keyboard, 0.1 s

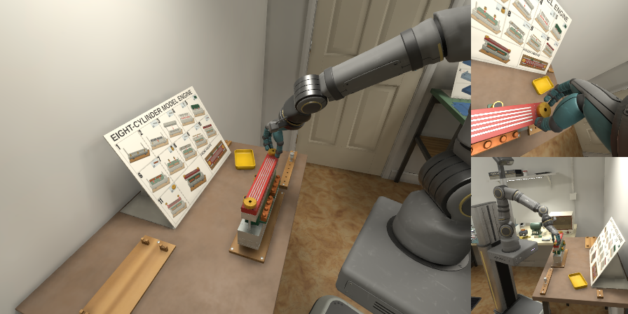R 104 351 574, 1 100 -2, -37 2 93, 33, tips 13 16 104, 20 62 105, 6 62 105. Base. Camera 521, -1 54 84, 100 1 0

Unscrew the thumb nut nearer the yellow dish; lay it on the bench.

> e13
